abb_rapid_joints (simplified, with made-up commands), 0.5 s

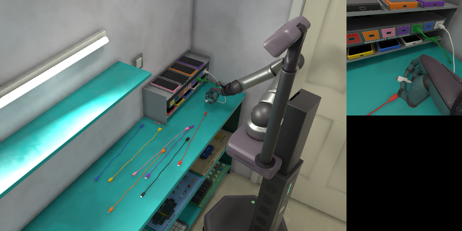R joints 81 68 53 113 20 -11 -43, 517 -178 866, 27 47 -84, 87 -50 0, 2, tips 18 34 106, 18 58 108, 6 45 63, -10 43 56, -22 42 51. Torso joints 715. Base. Camera -466 1209 2165, 52 -57 -64, -73 -68 1
MoveAbsJ [81.3,67.7,53.1,112.9,20.1,-10.7,-43.3], v10, fine, tool0;
g_MoveTo 2.0;
Set_thumb [18.2,34.3,105.8];
Set_index [18.4,57.8,107.5];
Set_middle [6.4,44.7,62.8];
Set_ring [-10.0,43.3,55.7];
Set_little [-21.7,41.7,50.8];
Set_torso [715.5];
Set_base [0.0,0.0,0.0];

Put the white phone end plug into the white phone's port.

MoveAbsJ [75.5,69.4,55.2,110.6,30.6,-32.9,-34.3], v150, fine, tool0;
g_MoveTo 0.4;
Set_thumb [17.8,39.4,102.9];
Set_index [19.5,51.8,104.3];
Set_middle [6.5,44.5,63.1];
Set_ring [-10.3,42.7,55.8];
Set_little [-21.3,41.8,51.0];
Set_base [-0.1,0.0,0.0];
